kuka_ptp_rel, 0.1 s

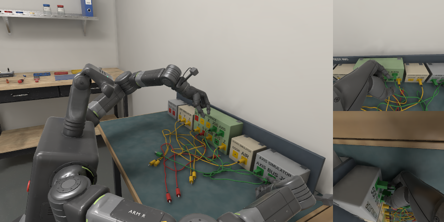R joints 111 49 -94 61 135 -62 124, 720 -258 36, 50 86 -5, -9 -1 -100, 2, tips 12 34 124, 16 58 126, 7 45 63, -10 43 56, -22 42 51. L joints 137 27 -90 91 78 -78 104, 623 40 202, 24 -46 -85, -89 -45 0, 14, tips 15 -26 125, 15 -67 125, 6 -43 74, -10 -40 66, -21 -39 60. Torso joints 118. Base. Camera 150 -703 531, 34 87 -35, 93 -36 2

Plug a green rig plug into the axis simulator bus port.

R: PTP_REL {A1 0.23, A2 -0.49, A3 -0.69, A4 -0.81, A5 0.67, A6 -0.03, A7 -0.51}
R: GRIP(0.4)
L: PTP_REL {A1 -0.09, A2 0.01, A3 -0.04, A4 0.01, A5 -0.04, A6 0.06, A7 0.01}
